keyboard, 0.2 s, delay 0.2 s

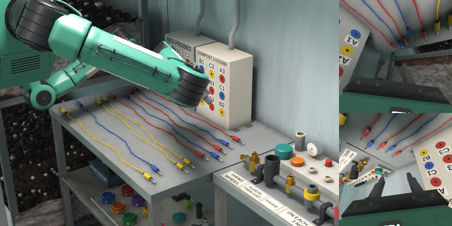R 103 754 1755, 69 73 2, -5 2 100, 63. L -173 779 2175, 9 71 70, -99 0 13, 35. Base. Camera 1800, -1 42 91, 100 3 0

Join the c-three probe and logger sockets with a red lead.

R> d26 f33 w11 e6 l1 L> d18 f24 w32 q6
